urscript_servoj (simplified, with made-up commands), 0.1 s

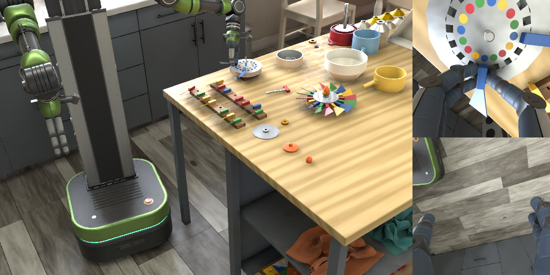R joints -4 55 20 3 -115 5, 659 -171 1046, 0 0 -100, 100 0 0, 126, tips 0 -75 146, 12 74 147, -12 74 147. L joints 97 14 59 29 -99 49, 85 631 867, -3 1 -100, 84 -54 -3, 10, tips 0 14 145, 12 -12 146, -12 -13 147. Torso joints 837. Base. Camera 1911 -129 1810, -78 26 -56, 35 93 -6
right: servoj([-0.0750, 0.9595, 0.3498, 0.0528, -2.0065, 0.0798])
right: rq_move(0)
right: set_thumb([0.000, -0.075, 0.146])
right: set_index([0.012, 0.074, 0.147])
right: set_middle([-0.012, 0.074, 0.147])
left: servoj([1.6847, 0.2499, 1.0352, 0.5093, -1.7271, 0.8549])
left: rq_move(235)
left: set_thumb([0.000, 0.014, 0.145])
left: set_index([0.012, -0.012, 0.146])
left: set_middle([-0.012, -0.013, 0.147])
set_torso([0.837])
set_base([0.000, 0.000, 0.0000])

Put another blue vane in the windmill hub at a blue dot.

right: servoj([-0.0745, 0.9592, 0.3508, 0.0527, -2.0071, 0.0794])
left: servoj([1.6832, 0.2400, 1.0690, 0.5119, -1.7468, 0.8681])
left: rq_move(223)
left: set_thumb([0.000, 0.017, 0.145])
left: set_index([0.012, -0.016, 0.146])
left: set_middle([-0.012, -0.017, 0.147])
set_base([0.000, 0.000, -0.0001])
